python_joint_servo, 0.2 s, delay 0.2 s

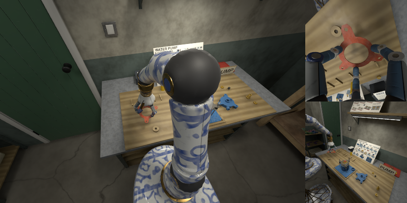R joints -15 12 -7 121 2 46 -20, 429 55 123, 2 0 -100, 89 45 2, 76, tips 0 -46 146, 44 23 146, -38 21 147. Torso joints 525. Base. Camera 14 131 705, 62 -17 -77, -26 -97 0
arm.servo_j([-0.261, 0.207, -0.127, 2.110, 0.037, 0.804, -0.354])
arm.gripper.move(0.076)
arm.move_thumb(0.000, -0.046, 0.146)
arm.move_index(0.044, 0.023, 0.146)
arm.move_middle(-0.038, 0.021, 0.147)
torso.move(0.525)
base.move(0.000, 0.000, 0.000)

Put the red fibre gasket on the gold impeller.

arm.servo_j([-0.132, 0.091, -0.237, 2.103, 0.017, 0.937, -0.369])
arm.gripper.move(0.061)
arm.move_thumb(0.000, -0.022, 0.141)
arm.move_index(0.010, 0.005, 0.136)
arm.move_middle(-0.006, 0.004, 0.134)
